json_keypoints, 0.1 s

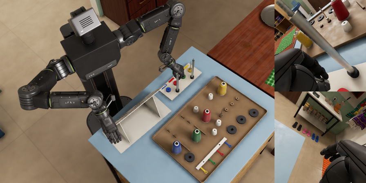R 535 -118 439, 0 0 -100, 100 0 0, 81, tips 13 -10 103, 18 89 104, 3 90 105, -11 90 102, -24 88 86. L 252 435 97, 0 0 -100, -78 -62 0, 5, tips 13 -28 105, 19 -44 105, 4 -47 106, -8 -35 47, -18 -35 43. Base. Camera 1193 -208 1763, -50 19 -84, 49 86 -11
{"right": {"points": [534.7, -117.6, 558.7, 484.2, -117.6, 438.8, 584.8, -117.7, 438.6], "thumb": [12.5, -10.4, 103.3], "index": [17.7, 89.0, 104.3], "middle": [3.3, 89.6, 105.3], "ring": [-10.5, 89.9, 102.2], "little": [-23.7, 87.8, 85.8]}, "left": {"points": [251.9, 434.6, 216.7, 241.8, 426.8, 96.7, 261.5, 442.5, 96.7], "thumb": [13.3, -27.8, 104.5], "index": [19.5, -44.4, 105.4], "middle": [4.3, -46.8, 105.9], "ring": [-8.2, -35.4, 47.4], "little": [-18.2, -34.7, 42.7]}, "base": [0.0, 0.0, 0.000]}

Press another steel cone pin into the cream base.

{"right": {"points": [534.8, -117.3, 558.7, 484.4, -117.3, 438.7, 585.0, -117.5, 438.6]}, "left": {"points": [238.8, 424.7, 185.9, 230.7, 418.6, 65.9, 246.5, 430.9, 65.9], "thumb": [11.3, -38.8, 100.5], "index": [18.5, -40.4, 103.4], "middle": [5.3, -39.8, 101.9], "ring": [-8.7, -36.0, 46.9], "little": [-18.0, -34.7, 42.6]}}
